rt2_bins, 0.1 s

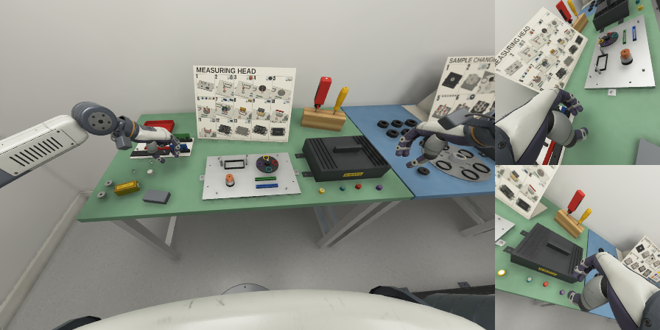R 395 -455 191, 0 0 -100, 98 -21 0, 26, tips 15 26 124, 23 67 125, 6 67 125, -10 40 66, -21 39 60. L 553 239 90, 0 0 -100, -63 78 0, 32, tips 15 -23 124, 24 -70 125, 7 -70 125, -10 -40 66, -22 -39 60. Base. Head -5 49. Camera 128 -6 510, 65 -5 -76, -8 -100 0

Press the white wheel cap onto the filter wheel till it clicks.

0 128 128 128 128 128 128 187 128 128 128 128 128 128 128 128 128 128 128 128 128 128 128 128 146 126 129 128 127 171 128 128 128 128 128 128 128 128 128 128 128 128 128 128 128 128 128 128 128 128
